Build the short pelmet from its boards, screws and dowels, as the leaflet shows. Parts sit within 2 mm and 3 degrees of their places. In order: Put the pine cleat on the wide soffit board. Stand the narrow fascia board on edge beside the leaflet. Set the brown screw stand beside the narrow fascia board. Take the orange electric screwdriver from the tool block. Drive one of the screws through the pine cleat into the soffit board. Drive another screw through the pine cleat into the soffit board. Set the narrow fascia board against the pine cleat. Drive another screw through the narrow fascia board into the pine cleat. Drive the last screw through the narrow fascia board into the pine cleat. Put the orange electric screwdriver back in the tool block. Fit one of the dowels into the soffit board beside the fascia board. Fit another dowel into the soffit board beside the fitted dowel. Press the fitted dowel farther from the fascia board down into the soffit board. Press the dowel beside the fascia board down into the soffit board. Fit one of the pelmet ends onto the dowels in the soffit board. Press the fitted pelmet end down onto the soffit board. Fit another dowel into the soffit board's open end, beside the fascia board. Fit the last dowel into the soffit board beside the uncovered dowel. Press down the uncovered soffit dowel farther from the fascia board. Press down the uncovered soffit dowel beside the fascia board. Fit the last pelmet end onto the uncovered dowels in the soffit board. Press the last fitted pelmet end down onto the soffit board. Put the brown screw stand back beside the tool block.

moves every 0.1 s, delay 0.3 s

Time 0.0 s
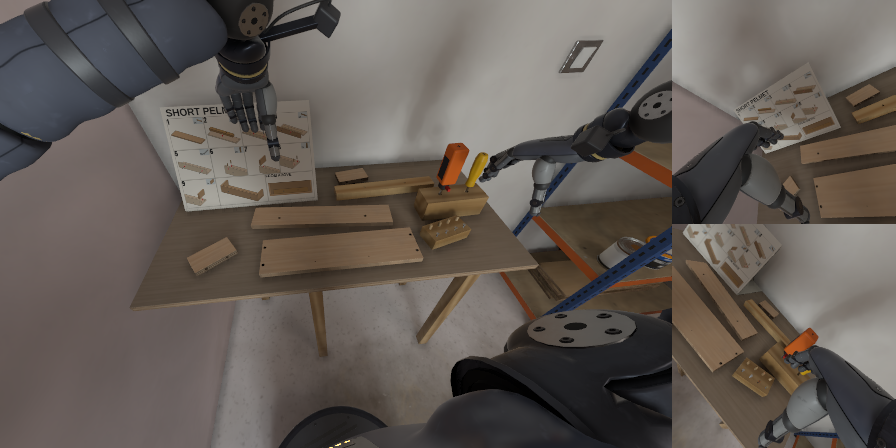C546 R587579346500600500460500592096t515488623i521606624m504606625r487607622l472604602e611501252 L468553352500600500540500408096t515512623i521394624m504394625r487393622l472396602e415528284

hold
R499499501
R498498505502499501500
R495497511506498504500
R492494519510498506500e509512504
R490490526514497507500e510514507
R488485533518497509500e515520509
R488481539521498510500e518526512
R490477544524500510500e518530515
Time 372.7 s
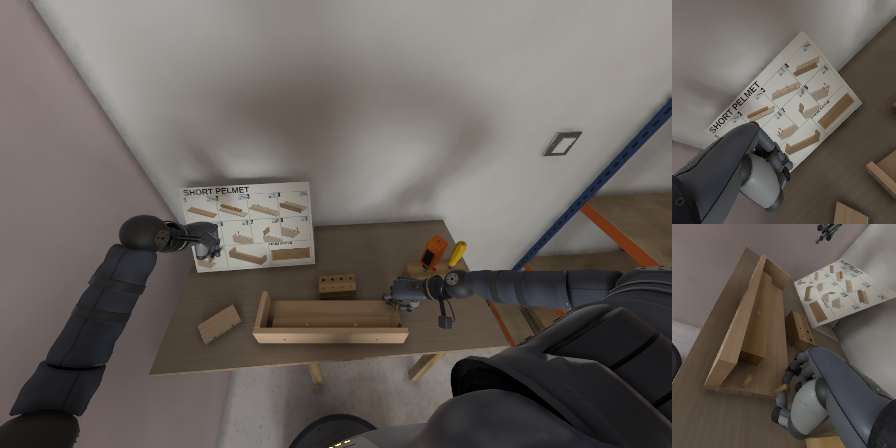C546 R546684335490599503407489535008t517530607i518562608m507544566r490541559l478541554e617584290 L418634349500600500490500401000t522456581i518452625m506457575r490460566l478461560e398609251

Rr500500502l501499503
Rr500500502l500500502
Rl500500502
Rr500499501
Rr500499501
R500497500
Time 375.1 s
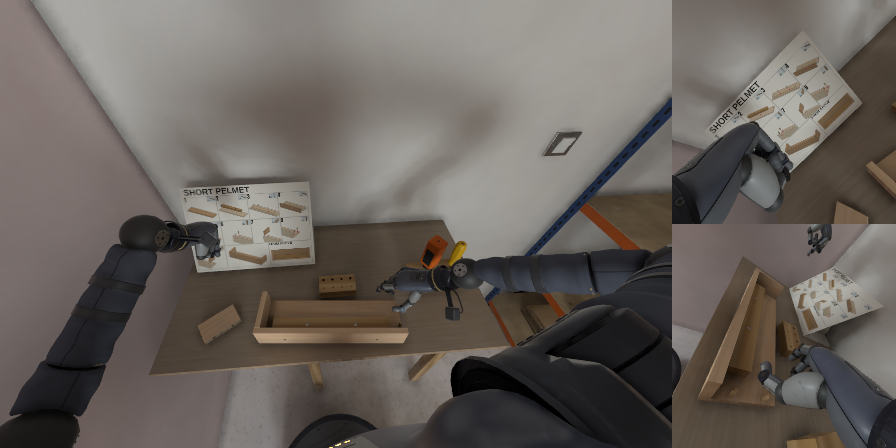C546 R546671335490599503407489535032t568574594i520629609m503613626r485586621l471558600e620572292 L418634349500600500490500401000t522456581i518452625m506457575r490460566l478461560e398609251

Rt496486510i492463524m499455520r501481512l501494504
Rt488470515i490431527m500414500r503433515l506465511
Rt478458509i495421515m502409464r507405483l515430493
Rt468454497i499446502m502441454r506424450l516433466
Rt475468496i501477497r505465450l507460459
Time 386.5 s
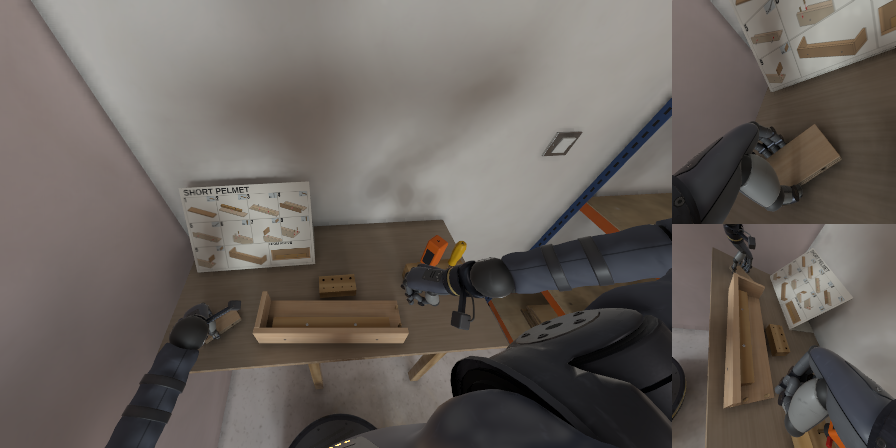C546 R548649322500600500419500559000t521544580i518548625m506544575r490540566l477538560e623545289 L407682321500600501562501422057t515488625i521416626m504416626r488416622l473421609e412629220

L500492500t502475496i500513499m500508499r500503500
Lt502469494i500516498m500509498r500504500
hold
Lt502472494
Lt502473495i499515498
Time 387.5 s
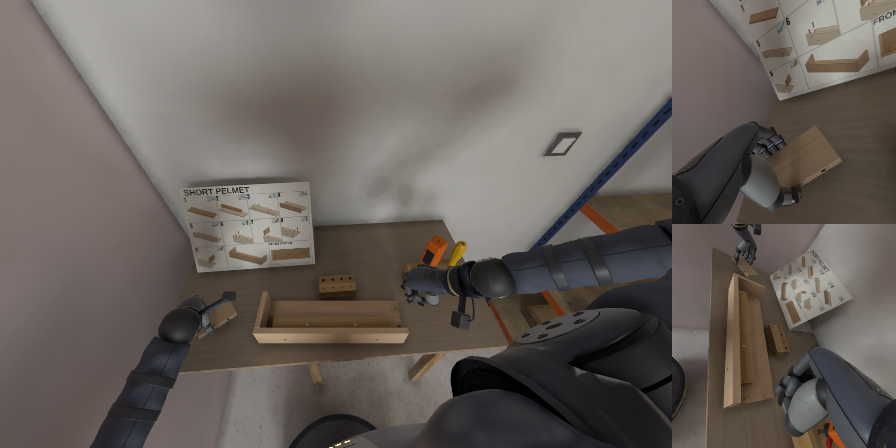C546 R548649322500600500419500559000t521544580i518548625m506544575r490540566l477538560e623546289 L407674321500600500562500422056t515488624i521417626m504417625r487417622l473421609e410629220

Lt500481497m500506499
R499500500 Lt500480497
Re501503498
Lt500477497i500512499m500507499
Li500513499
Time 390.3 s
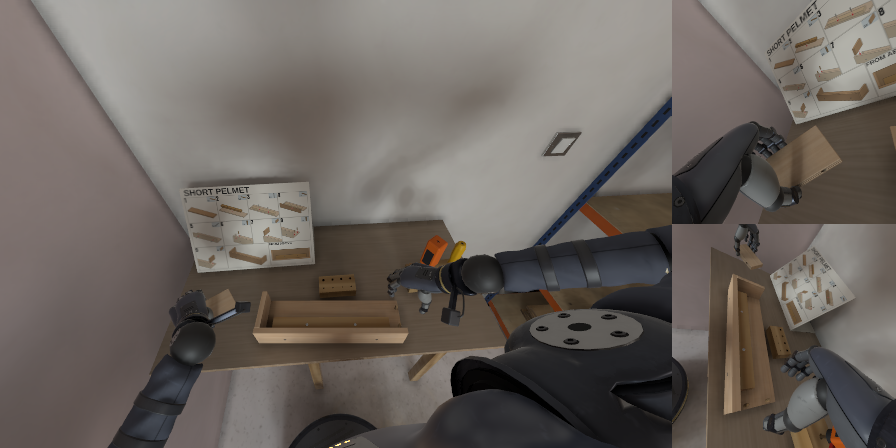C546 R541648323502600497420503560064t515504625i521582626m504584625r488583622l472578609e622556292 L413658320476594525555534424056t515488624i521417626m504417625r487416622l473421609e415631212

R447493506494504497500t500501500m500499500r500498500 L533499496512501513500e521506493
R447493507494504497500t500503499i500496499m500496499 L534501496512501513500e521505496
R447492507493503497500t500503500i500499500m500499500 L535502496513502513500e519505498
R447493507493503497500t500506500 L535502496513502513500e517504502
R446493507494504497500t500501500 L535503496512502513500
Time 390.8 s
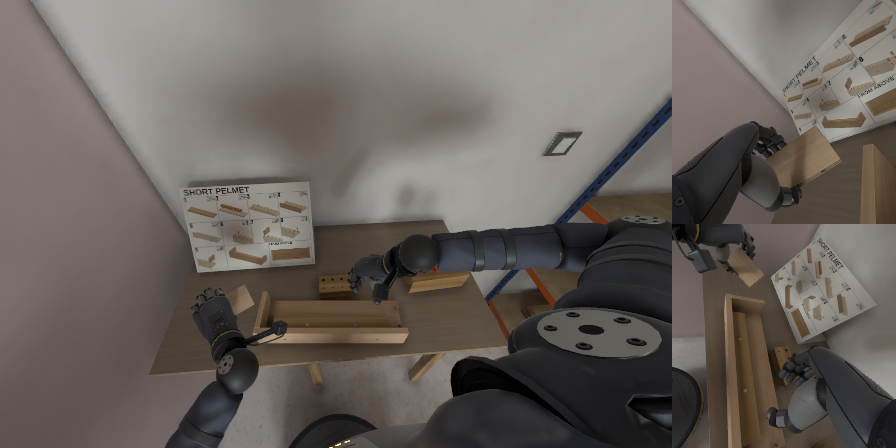C546 R509644326506598482426517565045t515513624i521573626m504574625r488574622l472576609e604580312 L431653319454575548540566436056t515488624i521417626m504417625r487416622l473421609e425634207

R446493507494504498500t500505500i500498500m500499500 L534502497512502513500
R447493506494504498500t500502500i501500500m500500499e443508521 L533502497512502512500
R448493506494504497500m500500499 L531502497512501511500
R449495506494503497500i500501500m500501500 L524501498509501509500
R454500503494503498500 L517500499506501506500
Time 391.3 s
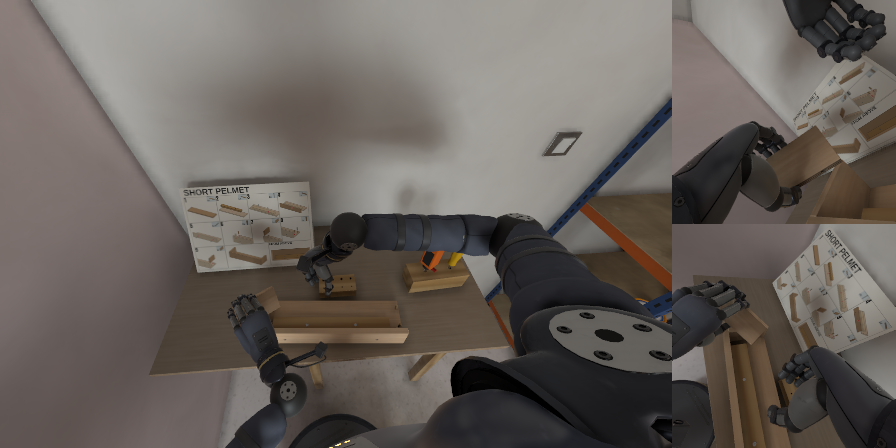C546 R483640330510595470431528567039t515519624i521572626m504573625r488574622l472576609e573590327 L448654317442551563521585451056t515488624i521417626m504417625r487416622l473421609e434636211

R472509498496502499500 L509500499503501503500t502476496r501503500
R492516494499501500500
R502512494
hold
hold
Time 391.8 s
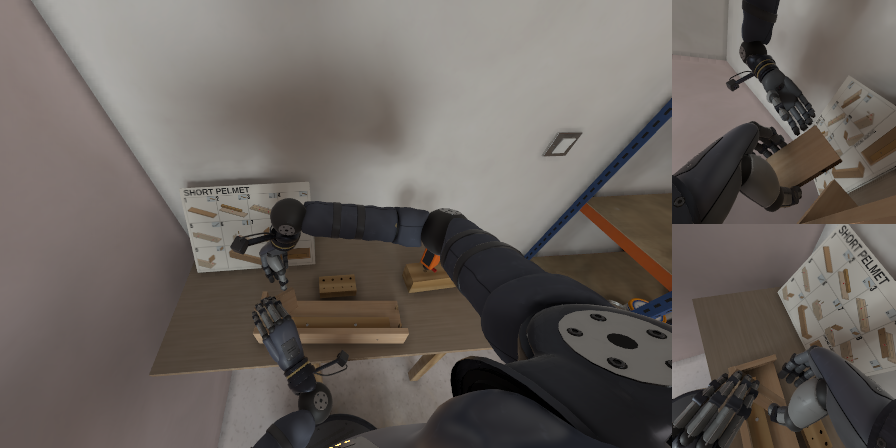C546 R461642330512591460436538567039t516520624i521573626m504574625r488574622l472576609e553593329 L458654317438535570509592463056t515488624i521417626m504417625r488416622l473421609e440637215

hold
hold
hold
R502506497501501500500
R503512494501502500500
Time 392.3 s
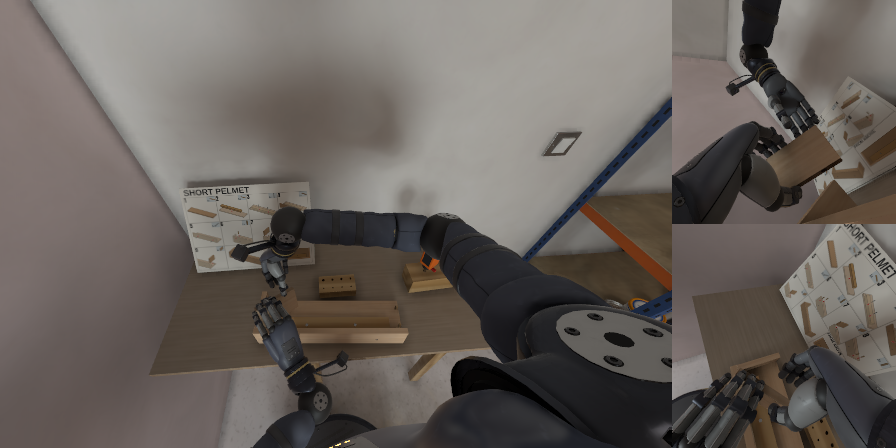C546 R462643329512591460436538567039t516520624i521573626m504574625r488574622l472576609e553594329 L458654317438535570509592462056t515488624i521417626m504417625r488416622l473421609e439637214

R503514493501502500500 Lt500477496
R503514494
R502513494
R501510495
R501506497
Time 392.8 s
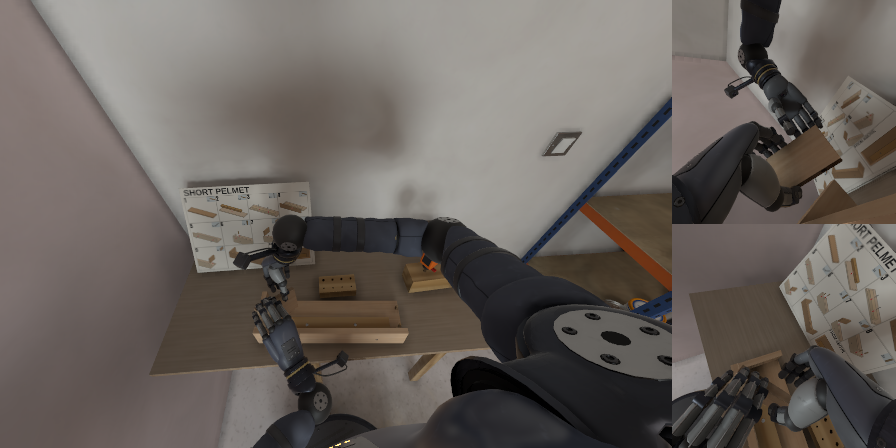C546 R462648327511591461438537569039t516520624i521573626m504574625r488574622l472576609e554597327 L458654317438535570509592462056t515488624i521417626m504417625r488416622l473421609e439637215

hold
hold
hold
Rt499508500i500491500m500492500r500491500l500491500
Rt499512500i500487500m500488500r500488500l500488500
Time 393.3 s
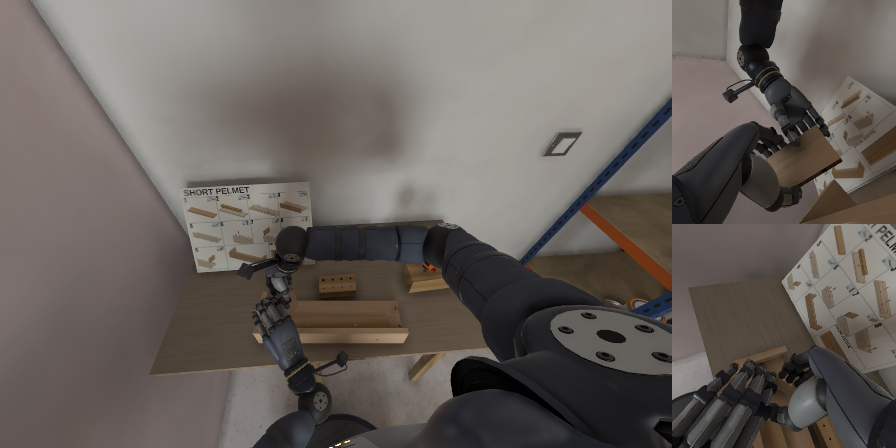C546 R463652326511591461438537569039t516520624i521573626m504574625r488574622l472576609e555598326 L458654317438535570509592462056t515488624i521417626m504417625r488416622l473421609e439637215

Rt500512500i500487500m500488500r500487500l500488500
Rt500511500r500494500l500495500
Rt500504500i500496500m500495500r500495500l500495500
Rt500500499m500499500r500495500l500495500
Rt502514494i500490496m500496498r500493499l500493500
Rt503528488i499484493m500494496r500496498
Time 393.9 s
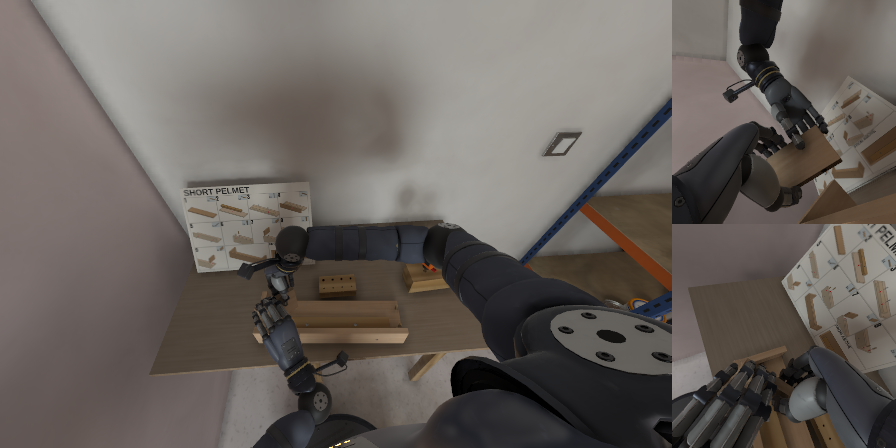C546 R463652326511592461438537569013t515533625i521560626m504561626r487561622l472563609e555598326 L458654317438535570509592462057t515488624i521417626m504417625r488416622l473421609e439637215

Rt504531486i499483492m500493496r501495498
Rt504532485
Rt504533484i499482492r501496498 Lt501478497i499512499
Rt504532485r500495498
Rt503530487i498483493m501494498
Rt503527488i498484493r500496499 Lt500489499i500506500m500503500r500501500
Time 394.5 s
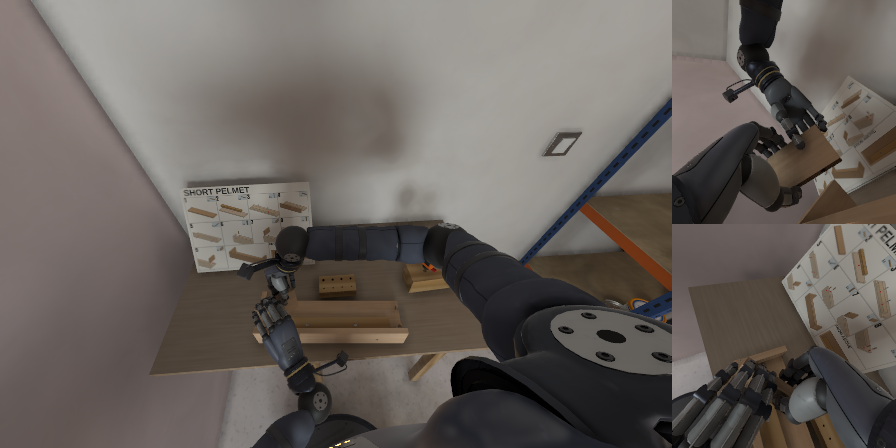C546 R463652326511592461437537569009t515534623i521558625m504559624r488558622l472556609e555598326 L458654317438535570509592462056t515488624i521417626m504416625r488416622l473421609e439637215

Rt503526489i499485494m501495498 Lt499500500i501500500m501500500r500499500
Rt503524490i500486494 Lt500501500i500499500m500498500r500498500l500498500
Rt502522491i500486495m500496498 Lt500503500i500497500m500497500r500497500l500497500
Rt502522492i500487495 Lt500503500i500496500m500496500r500496500l500495500
Rt502521492i500486495 Lt500509500i500492500m500493500r500492500l500490499
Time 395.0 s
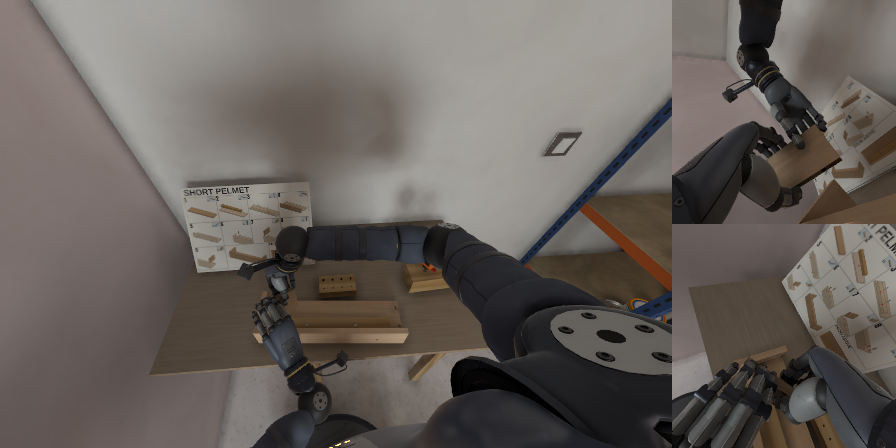C546 R463652326511592461437537569009t515534624i521558625m505559624r487558622l472556609e555598326 L458654317438535570509592462060t515490624i521415626m504415626r488415622l473421609e439637215

Rt501521492 Lt500511500i500491500m500492500r500491500l500488498
Lt500508500i500494500
hold
Ll500497499
hold
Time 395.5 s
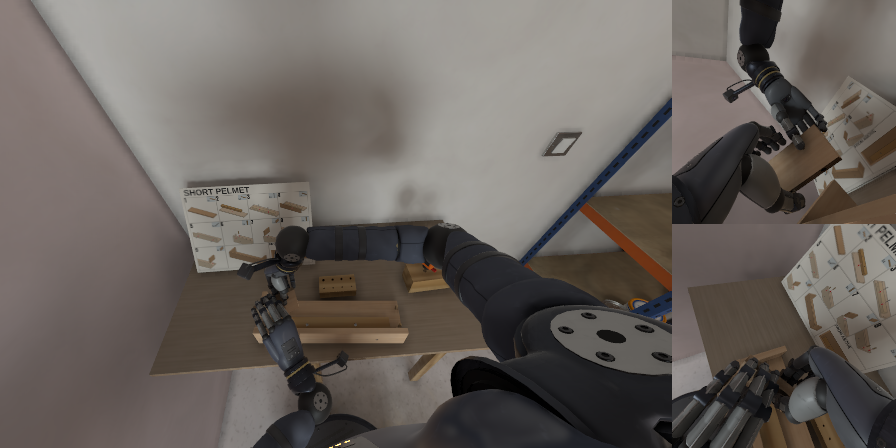C546 R463652326511592461438537569010t516534623i521559626m504559624r487557622l472556609e555598326 L458654317438535570509592462080t515501624i521406626m504406626r488405622l473407608e439637215

hold
L507496492
Ri499484494 L514492484
L516491481
L514492483
L508495490
hold
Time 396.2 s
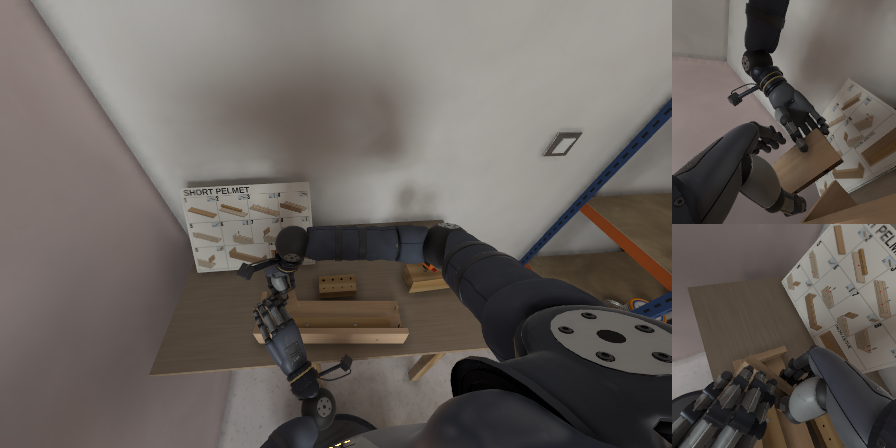C546 R463652326511592461438537569010t516534623i521559626m504559624r487557622l472556609e555598326 L462652312438535570509592462081t515501624i521405626m504405626r488404622l472404607e441637211

hold
Rt499521492r501496499
R502499500 L501500499
R511499501501497501500 L503497495499499499500
R523500502503493502500e526493501 L502495492497499496500
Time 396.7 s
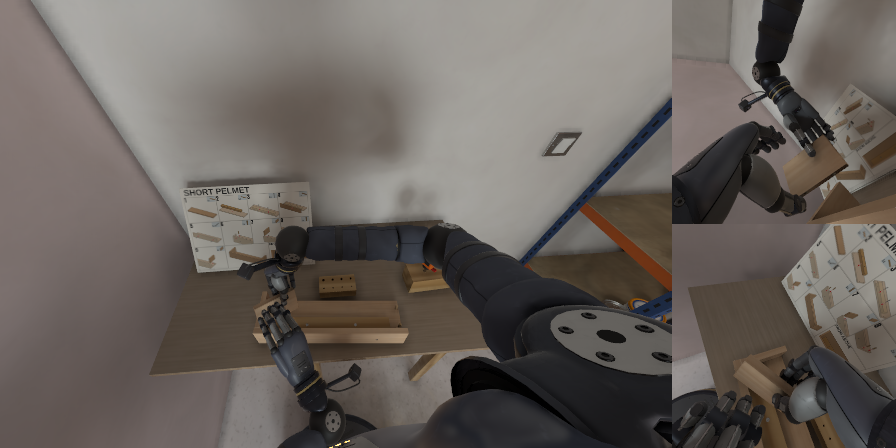C546 R463652326511592461438537569010t516534623i520559626m504559624r487557622l472556609e555598326 L464650309438535570509592462081t515501624i521405626m504405626r488404622l472404607e441637209

R537499503504488504500 L492495495494498492500
R547499504504484506500 L482497499491497488500
R552500504505483506500 L477498501490496486500
R553500504505483506500 L476498502489496486500
R553499505505483506500 L475498502489496486500
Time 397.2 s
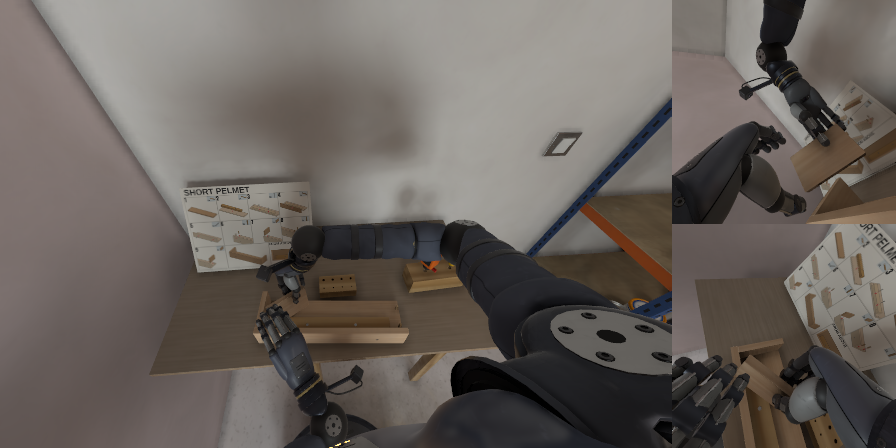C546 R475652327512594467427530561010t516534624i520559626m504559624r488557622l472556609e572594325 L462648306440545566519588456081t515501624i521405626m504405626r488404622l472404607e441636204

R553499505505483506500 L474498502489496485500
R553500505505483506500 L474499502489496485500
R553500505505483506500 L474499502490496486500e496500502
R554500505505482506500 L475499502490496486500e494501506
R554500505505482506500 L476499503490497487500e490500510
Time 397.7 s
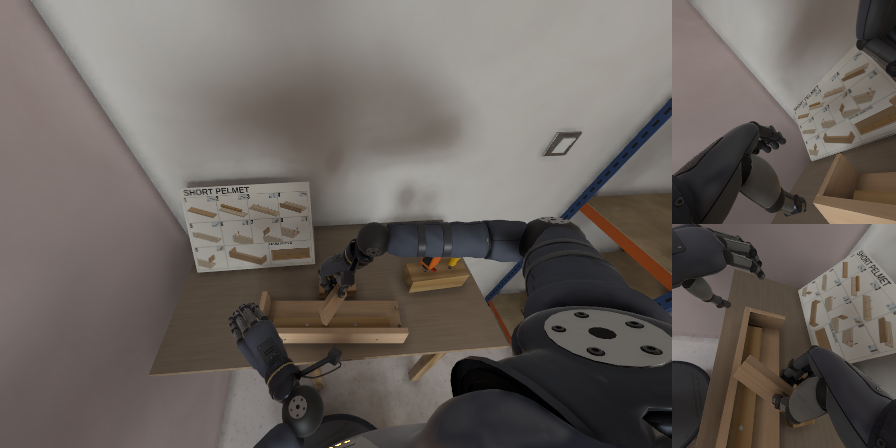C546 R505652330509598481408515536010t515534624i520559626m504559624r488557622l472556609e602581313 L449649307452573549545568442081t515501624i521405626m504405626r488404622l472404607e440636200

R553503505505482506500 L481499502492497490500e487500511
R550508505505483506500 L487499501494498493500e488499510
R543519503504485505500 L494500500497499496500e494500505
R533528501503488504500
R518529498502493502500
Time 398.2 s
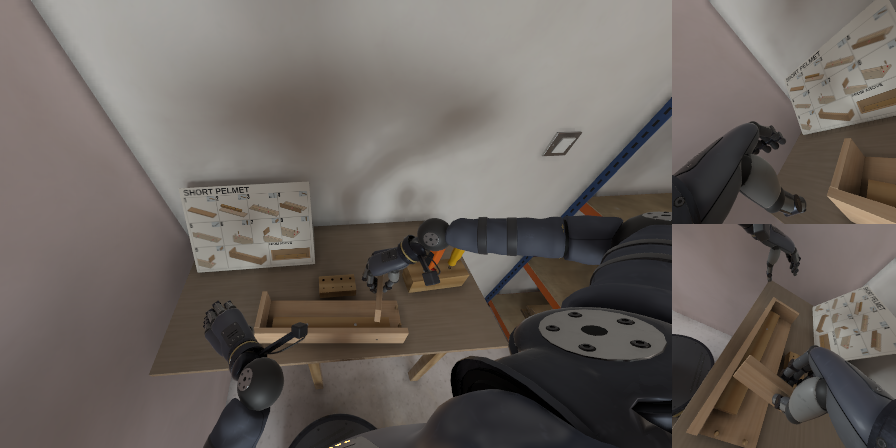C546 R534653333502600493400502505010t515534624i520559626m504559624r488557622l472556609e617566300 L437649308469589532562545435081t515501624i521405626m504405626r488404622l472404607e434636205

R505524497
R500514498t499520492i500485494m500497499r500496498
R499504498500499500500
R499500499
hold
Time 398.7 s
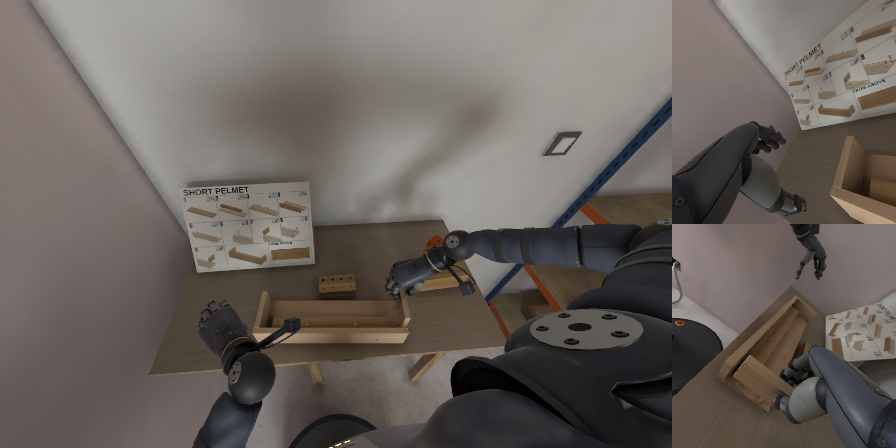C546 R546666333497600497400497491010t515534624i520559626m504559624r488557622l472556609e616569299 L437649308471591530563542435081t515501624i521405626m504405626r488404622l472404607e434636205

R500500500
R500502497500502499500
R499504494500504499500
R499505495501503499500
R500506498
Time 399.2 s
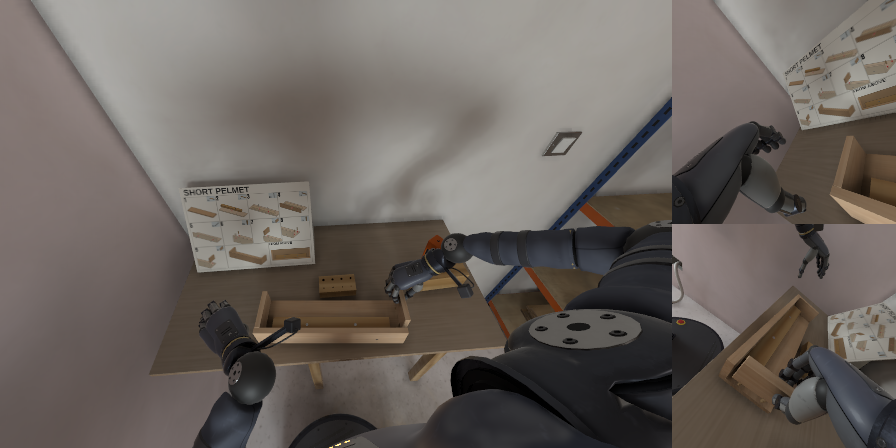C546 R546666333497600497400497491010t515534624i522558626m504559624r487557622l472556609e617569299 L437649308471591530563542435081t515501624i521405626m504405626r488404622l472404607e434636205

R500507500
R500508500
R500508501
R500508501
R500507501 L500500501
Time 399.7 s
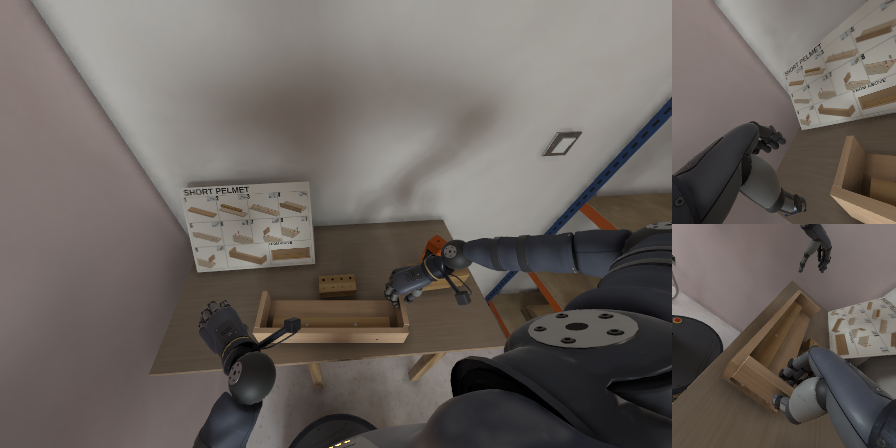C546 R546670331499600497400498494010t515534624i522558625m504559624r487557622l472556609e616571300 L437649308471591530563542435081t515501624i521405626m504405626r488404622l472404607e434636205

Rt499523491
hold
Rt499524491i498485494m500497499
Rt499518493i499488495m500498499r501497499
R500502501t500506499i500496499m500499500r500499500
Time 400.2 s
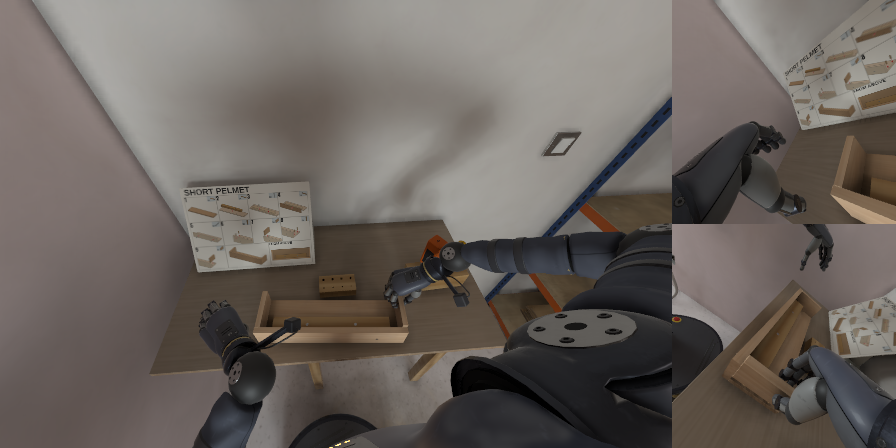C546 R546671332499600498400498494009t515534624i521558625m504558624r487557621l472556609e616571300 L437649308471591531563542435081t515501624i521405626m504405626r488404622l472404607e434636205

R500500501t500499500i501501500m500501500r500501500l500501500
Rt500498500i500502500m500502500r500502500l500503500
Rt500497500i500503500m500504500r500504500l500504500
Rt500496500i500504500m500505500r500505500l500505500
Rt500491500i500511500m500509501r500511500l500510500
Rt500493500i500509500m500508501r500511500l499513500
Rr500508500l500510500
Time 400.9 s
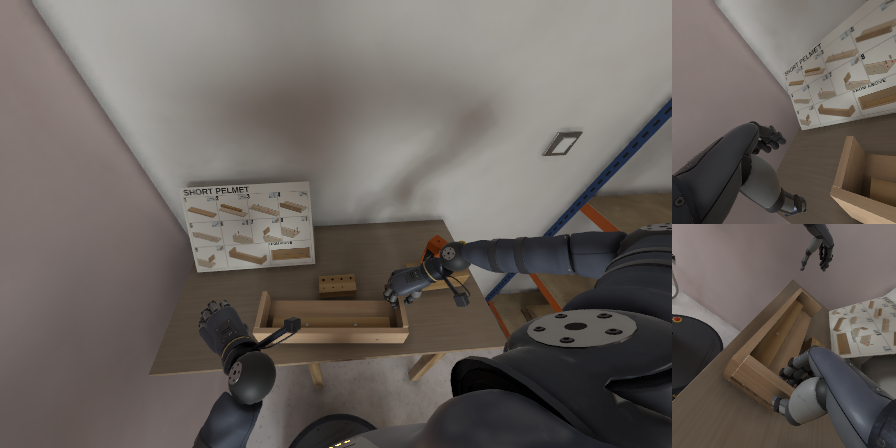C546 R546671331499600497400499494016t515530624i522561625m504561624r487560622l472559609e616571300 L437649308471591530563542435081t515501624i521405626m504405626r488404622l472404607e434636205

Rm500503500l501506500
Ri499501500
R500498500
R500489500
R500480500
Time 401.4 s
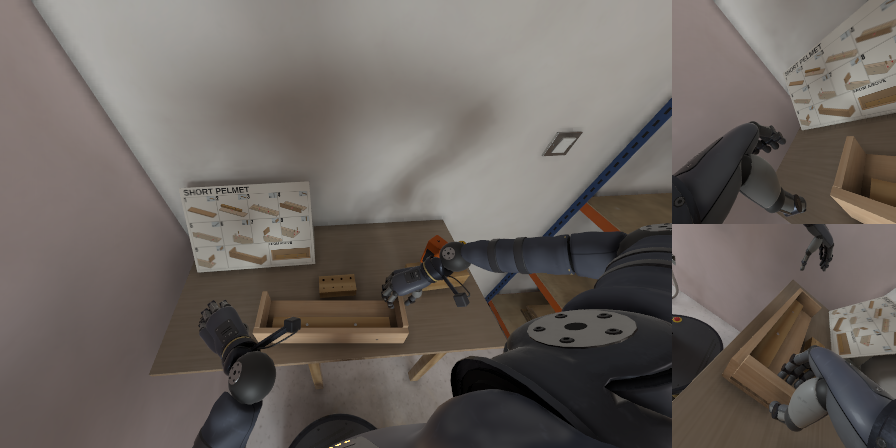C546 R546671331499600497400498494032t515523624i522570625m504570625r487571622l472572609e616571300 L437649308471591530563542435081t515501624i521405626m504405626r488404622l472404607e434636205

R500477500
R500478499
R500487499
R500496500
hold
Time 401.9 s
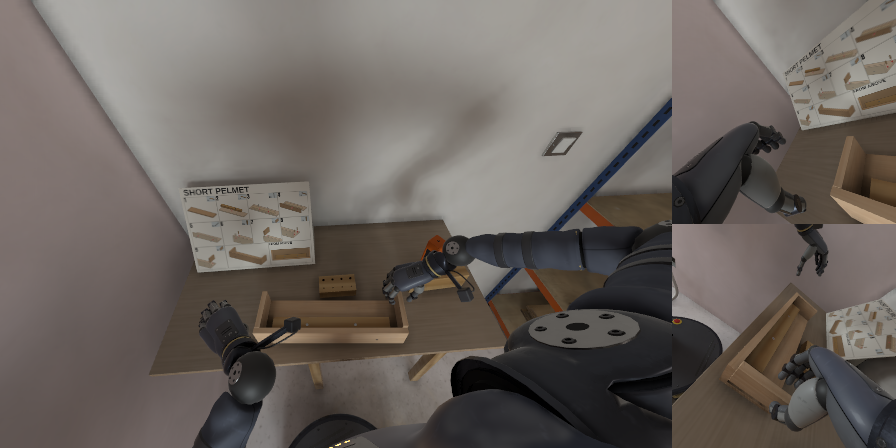C546 R546663331499600498400498494033t515523624i521571625m504571625r487571622l473573609e619565298 L437649308471591530563542435081t515501624i521405626m504405626r488404622l472404607e434636205

hold
hold
Rt515507501i501510501m500505502r500501500
Rt539524493i502535497m500523504r499512502l498505500
Rt550545478i505560482m500556496r498533501l494519497
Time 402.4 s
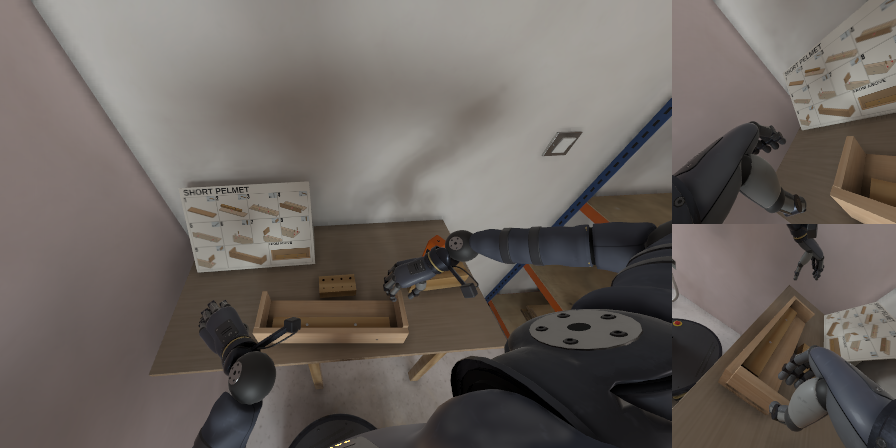C546 R546661331499600497400498494033t515523624i521571625m504571625r487571622l473573609e619565297 L437649308471591530563542435081t515501624i521405626m504405626r488404622l472404607e434636205

Rt537559462i505557474m500568482r496557488l490534489
Rt504561455i504536476m501555475r496558476l491537482
Rt487542468i502516485m501525484r497539476l494530481
Rt490519484i500503497m501510491r500511492l498510493
Rt497503498i496489511m500496503r501500500l499504497
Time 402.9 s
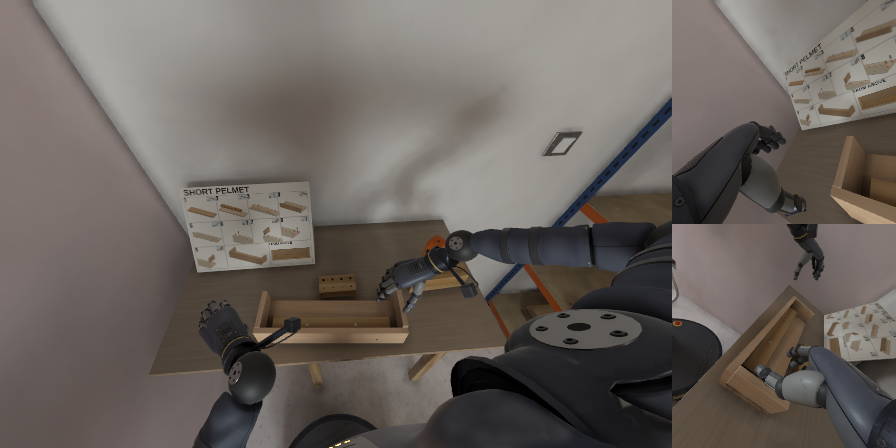C546 R546661331499600497400498494041t570582590i526637604m504641614r483626614l463605600e619565297 L437649308471591530563542435081t515501624i521405626m504405626r488404622l472404607e434636205

Rt499486509i490459527m499459519r501477515l500492506
Rt490472514i491427526m500412505r504428511l504464513
Rt477459509i496421513m502405469r506406477l513429496
Rt468456497i499449502m502438450r506427451l515431467
Rt475468495i500478497m502479461r503470452l506458457
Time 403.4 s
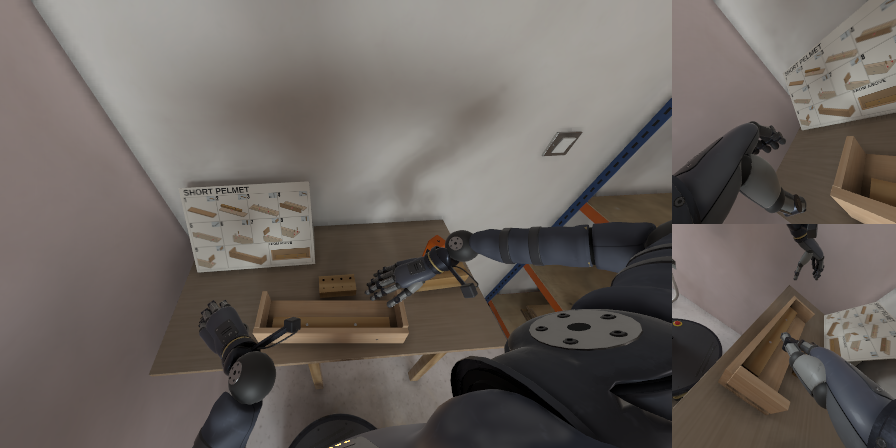C546 R546661331499600497400498494011t557596582i520618618m504625621r483627612l461614594e619565297 L437649308471591530563542435081t515501624i521405626m504405626r488404622l472404607e434636205

Rt486483495
Rt494493497r500500493l504500490
Rt497497497i501495499l501501497
R500500498500503500500
R500501496500507500500
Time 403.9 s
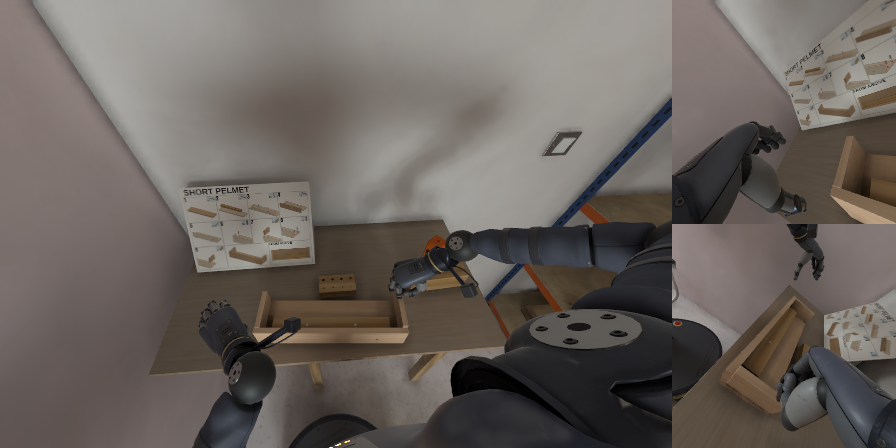C546 R546661331499600497400498494000t524547583i517553626m506544575r490540568l477538562e619565297 L437649308471591530563542435081t515501624i521405626m504405626r488404622l472404607e434636205

R501501494501512499500
R501501493501515499500
R500501492501515499500
R500502493501514499500
R500505495501510500500
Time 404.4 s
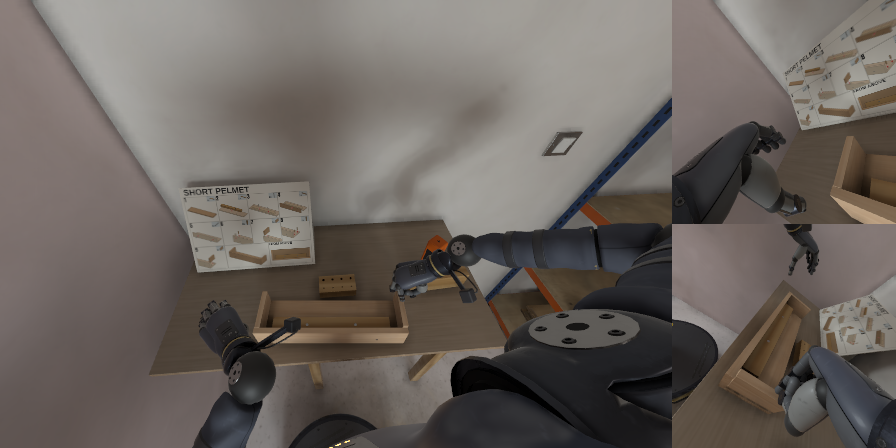C546 R546661330499600498400499508000t521544580i518547624m506544575r490540566l477539560e620562295 L437649308471591530563542435081t515501624i521405626m504405626r488404622l472404607e434636205

R500508498501505500500
R499510499500502500500
R500509500
R501509499
R502512499i499502501
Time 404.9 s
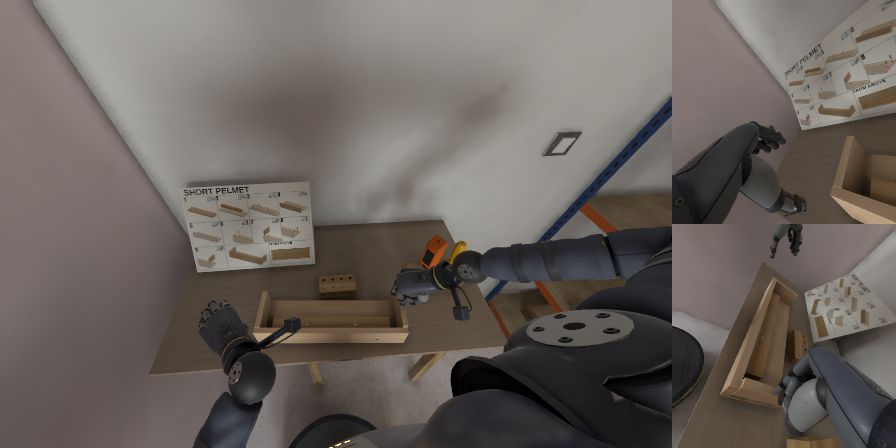C546 R546664327500600500403500526000t521544580i518547624m506544575r490540566l477539560e621562295 L437649308471591530563542435081t515501624i521405626m504405626r488404622l472404607e434636205

R502515499
R503516499
R505517499i499506502
R505519498i498509503
R506521498i498510504
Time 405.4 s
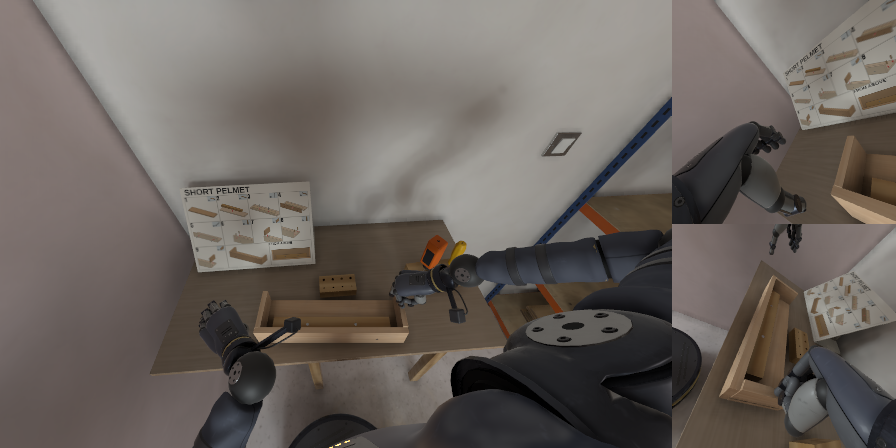C546 R545666328499600501404499527000t521544580i518542622m506544575r490540566l477539560e620564296 L437649308471591531563542435081t515501624i521405626m504405626r488404622l472404607e434636206

R507522497i497512504
R508521497i497515505
R502502503500500500500i497513505
Ri497514505
Ri498511503
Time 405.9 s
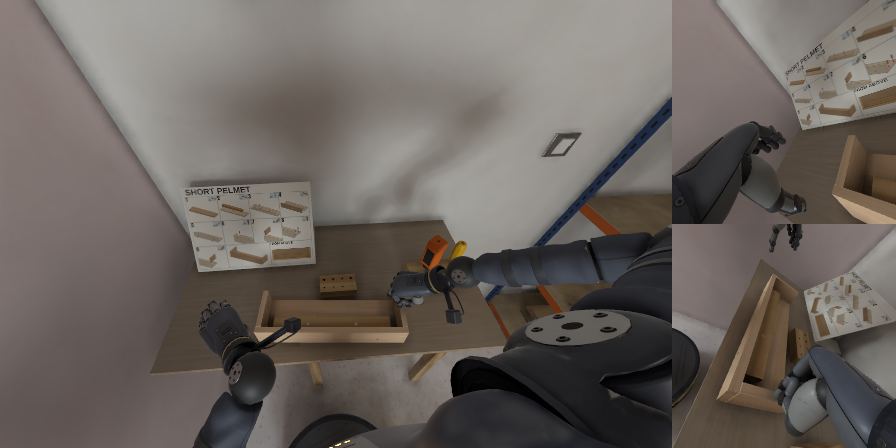C546 R545668329499600501404498527000t521543581i519539621m506544575r490540566l477539560e620566298 L437649308471591531563542435081t515501624i521405626m504405626r488404622l472404607e435636206

Ri499506502
hold
hold
R501493501i499503501
R501481501i500499500
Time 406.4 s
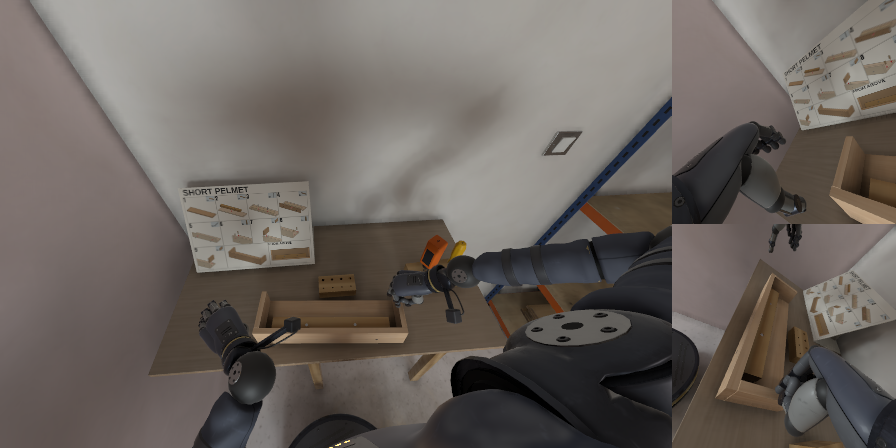C546 R544668329498600501404498527000t521544580i517551625m506544575r490540566l477539560e619566296 L437649308471591530563542435081t515501624i521405626m504405626r488404622l472404607e434636205

R500475500i501496499
R499474499i501494498
R499482499
hold
Ri500499500
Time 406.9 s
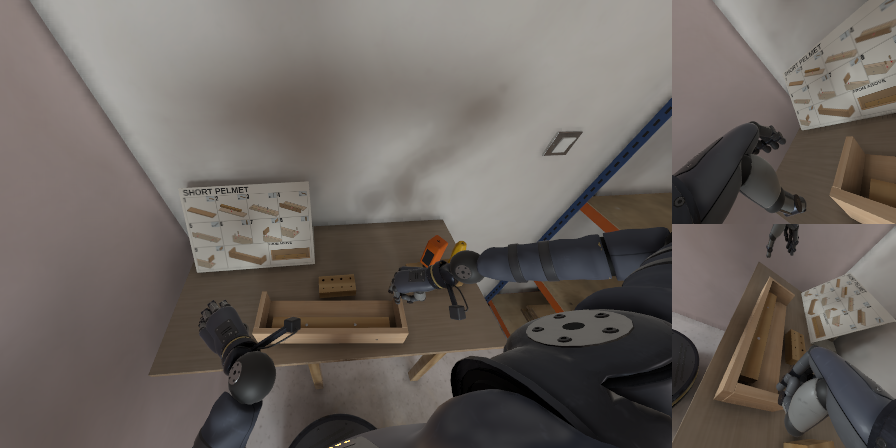C546 R544660329498600501404498527000t521544580i517552626m506544575r490540566l477539560e621559294 L437649308471591530563542435081t515501624i521405626m504405626r488404622l472404607e434636205

Ri500498500
hold
Rt500500504i500504501m500500501
Rt498496522i499521504m499502515r500499508l501499502
Rt496476541i500540504m498514536r499505532l501497518
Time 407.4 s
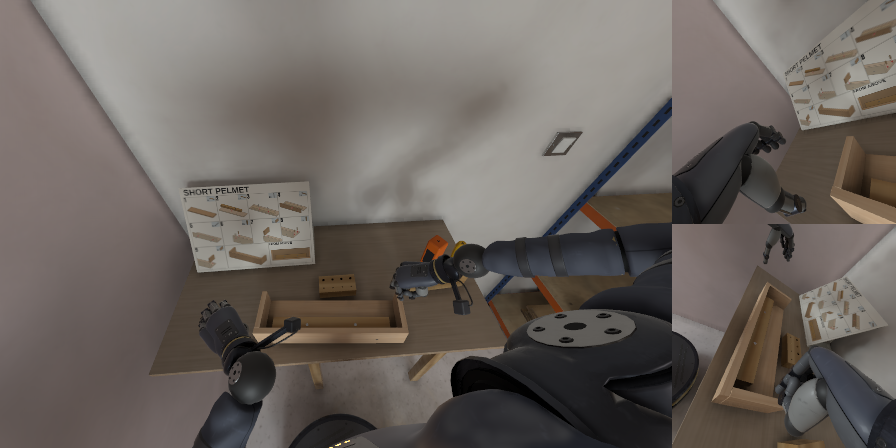C546 R544657329498600501404498527000t521544580i517547624m506544575r490540566l477539560e621558293 L437649308471591530563542435081t515501624i521405626m504405626r488404622l472404607e434636205

R500500500t495452539i502549500m498545547r498536553l498515542
Rt496448522i505539496m499559535r495564545l494550544
Rt498466505m500543515r497559523l494563525
Rt499484498m500523501r501532503l496551501
Ri501505498m500509499r502513498l500522494
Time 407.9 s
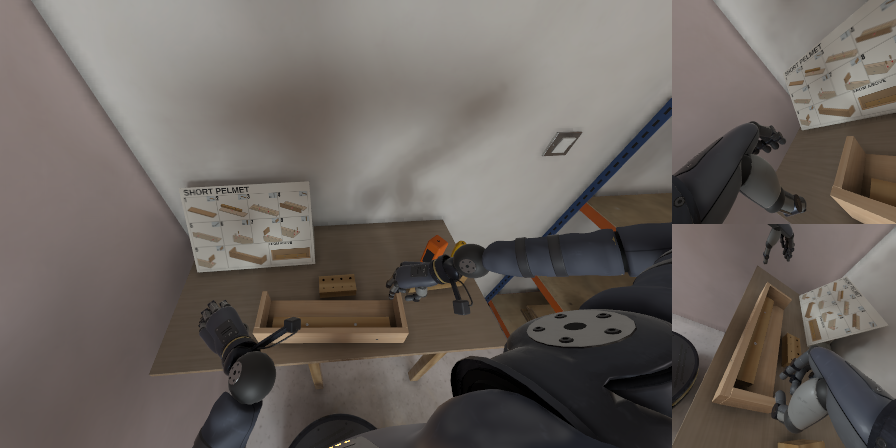C546 R544657329498600501404498527052t517513624i518592628m504569619r487555611l477541591e622558293 L437649308471591530563542435081t515501624i521405626m504405626r488404622l472404607e434636205

Rl500507497
Rt500502501i500501500m500498500r501500499l500503499
R497500502500503500500t500508501i500493500m500488500r500489500l500495503
R492501505499507500500t500509501i500491500m500488500r500488500l500492504
R487502507499510500500t500506501i500497500m500495500r500495500l500496502
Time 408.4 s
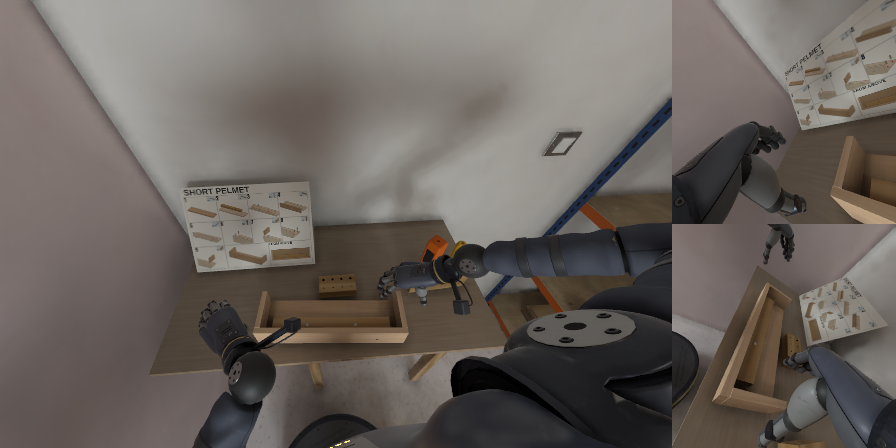C546 R544657329498600501404498527096t515489623i521601626m504606625r488606621l472602603e622558293 L437649308471591530563542435081t515501624i521405626m504405626r488404622l472404607e434636205

R483502508500513500500i500498499m500497500r500497500l500497501
R481502510500515500500
R479503512500517500500
R477503513500519500500t500500499
R476502514500519500500t500502499
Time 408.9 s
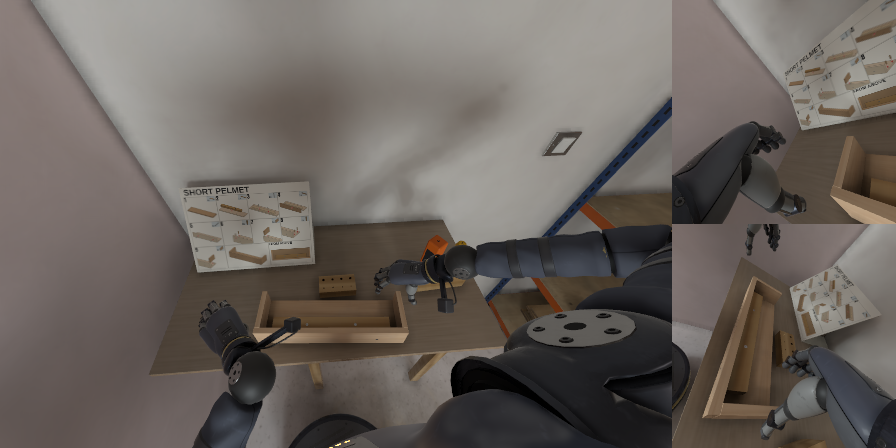C546 R538658332499600500410498543082t515497626i521594626m504594625r488595621l473594607e620564296 L437649308471591530563542435081t515501624i521405626m504405626r488404622l472404607e434636205

R476502514500519500500t500503499
R477503513500520500500t500499500i500499500e485534505
R477503513500520500500t500501500i500500501
R477503513500519500500t500502500
R476503513500518500500
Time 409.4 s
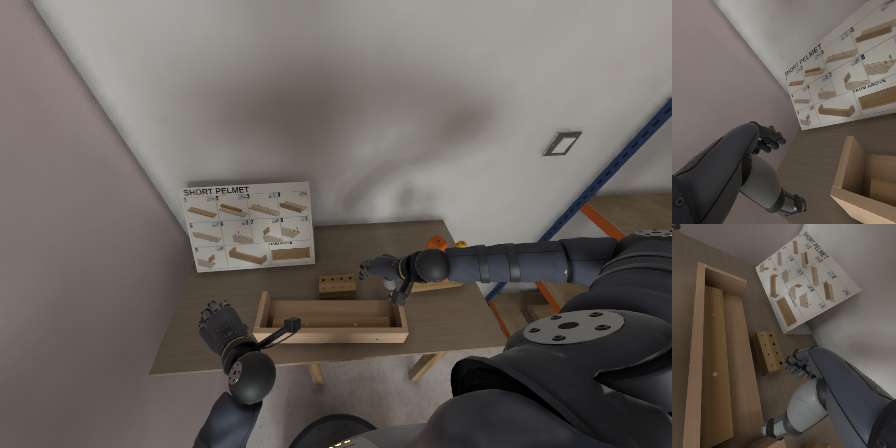C546 R524660340499600500433499575079t515499624i521593625m504593625r488594622l473591608e613580300 L437649308471591530563542435081t515501624i521405626m504405626r488404622l472404607e434636205

R476503513500519499500
R477503512500519499500i500500499
R477503513501519500500
R477504513501518500500
R478508512500517499500
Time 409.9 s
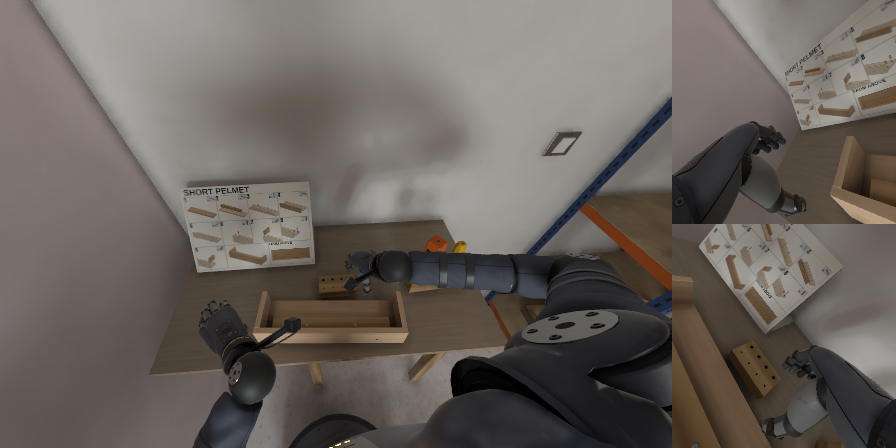C546 R513661347499600500461500592077t516501624i521593626m504593625r488594622l473591608e598599304 L437649308471591530563542435081t515501624i521405626m504405626r488404622l472404607e434636205

R481512510500515499500
R489518506500508500500
R497520502e493505498
R501512499
hold
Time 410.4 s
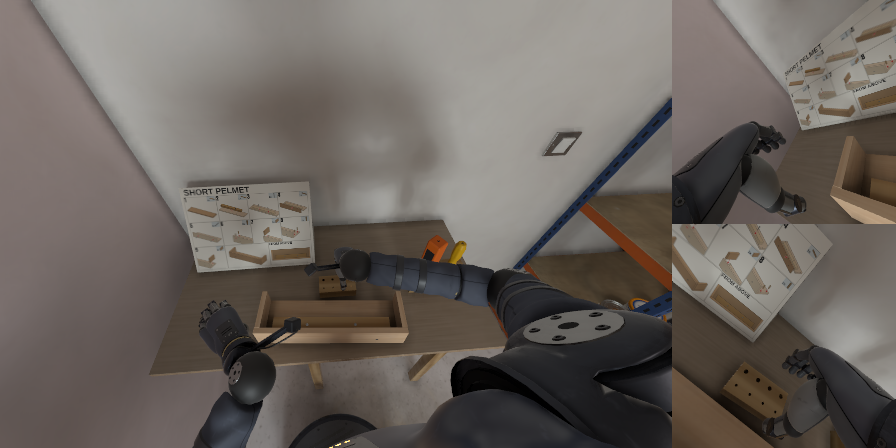C546 R502666353500600500492500600077t515501624i521593625m504593625r488594622l473591608e582611306 L437649308471591530563542435081t515501624i521405626m504405626r488404622l472404607e434636205

R500500499500500500500
hold
R500503500
R500511500
R500518500
